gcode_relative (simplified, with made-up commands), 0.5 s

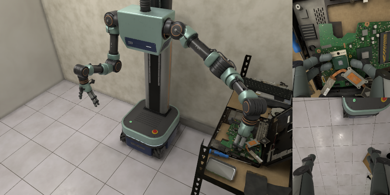R 432 -237 636, 0 0 -100, 0 100 0, 126, tips 0 -75 146, 12 74 147, -12 74 147. L 406 726 722, 2 0 -100, -99 17 -2, 40, tips 0 29 129, 12 -28 130, -12 -28 130. Camera 1206 705 1537, -67 -42 -61, -51 86 -2

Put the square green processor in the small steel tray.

T2 G91 G1 X1.3 Y0.0 Z1.7 A0.0 B0.0 C0.0 S30.7
T2 M100 (thumb) 0.0 -4.3 0.0
T2 M100 (index) 0.0 4.7 -0.7
T2 M100 (middle) 0.0 5.0 0.0
